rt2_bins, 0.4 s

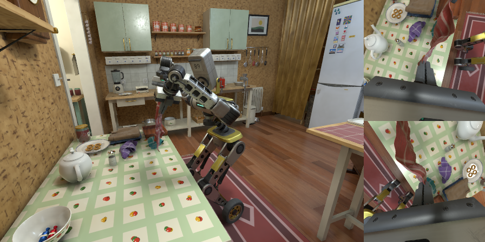R 442 68 1084, 29 6 -96, 86 -45 23, 2. L 501 235 1062, 14 -56 -82, -96 12 -25, 2. Base. Camera 796 984 1268, -45 -84 -31, -87 48 -4

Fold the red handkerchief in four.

0 125 128 120 108 132 180 255 119 142 134 154 123 132 255 128 128 128
